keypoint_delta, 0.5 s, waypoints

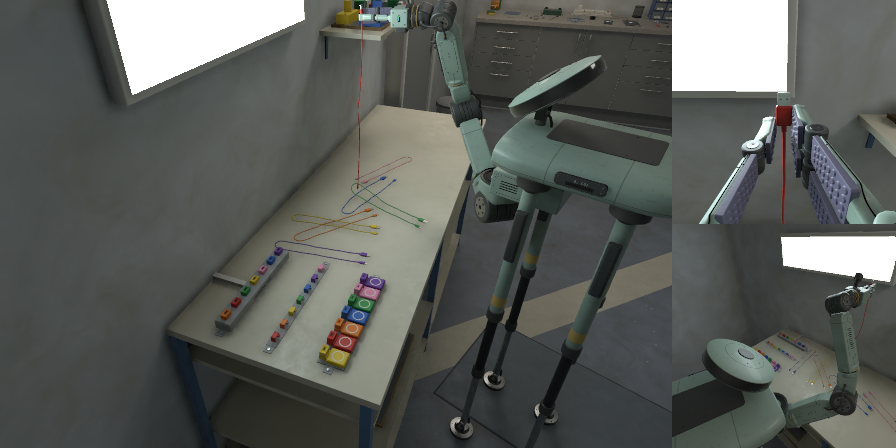R 92 285 1554, -92 7 39, 39 0 92, 15. Base. Camera 1810, 0 57 82, 100 1 0

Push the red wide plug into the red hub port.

R500500500502500504498500496 B500500500
